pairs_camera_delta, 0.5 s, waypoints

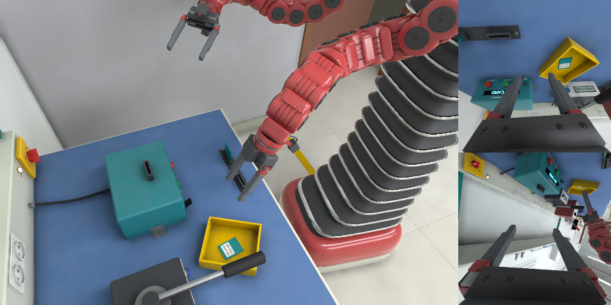R -114 -272 862, -35 85 -38, 94 33 -11, 80. L 18 85 808, -46 73 51, 42 68 -59, 58. Camera 758, 0 -67 -74

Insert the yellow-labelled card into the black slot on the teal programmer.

R: position x=+0 y=+0 z=+0 rotation rx=+0.0 ry=+0.0 rz=+0.1 | L: position x=+16 y=-125 z=+147 rotation rx=-7.1 ry=-8.0 rz=+11.4
